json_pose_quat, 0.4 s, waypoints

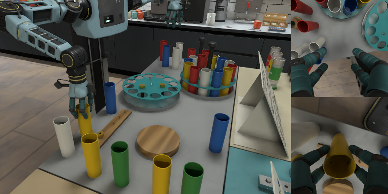R 372 -472 125, 0 0 -100, -49 87 0, 34, tips 18 -25 130, 19 25 130, -19 24 130, -19 -24 131. L 348 270 331, 0 0 -100, -5 -100 0, 50, tips 19 33 131, 19 -33 131, -19 -33 131, -19 33 131. Base. Camera 969 -907 593, -50 71 -50, 82 58 0
{"right": {"position": [0.372, -0.472, 0.125], "rotation": [0.002, -0.251, 0.968, 0.001], "gripper": 0.034, "thumb": [0.018, -0.025, 0.130], "index": [0.019, 0.025, 0.130], "middle": [-0.019, 0.024, 0.130], "ring": [-0.019, -0.024, 0.131]}, "left": {"position": [0.348, 0.270, 0.331], "rotation": [0.002, -1.000, 0.023, 0.001], "gripper": 0.050, "thumb": [0.019, 0.033, 0.131], "index": [0.019, -0.033, 0.131], "middle": [-0.019, -0.033, 0.131], "ring": [-0.019, 0.033, 0.131]}, "base": [0.000, 0.000, 0.000]}

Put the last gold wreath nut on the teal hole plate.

{"right": {"position": [0.372, -0.472, 0.148], "gripper": 0.018, "thumb": [0.019, -0.003, 0.122], "index": [0.019, -0.009, 0.115], "middle": [-0.019, -0.009, 0.116], "ring": [-0.019, 0.009, 0.115]}, "left": {"position": [0.348, 0.271, 0.331]}}
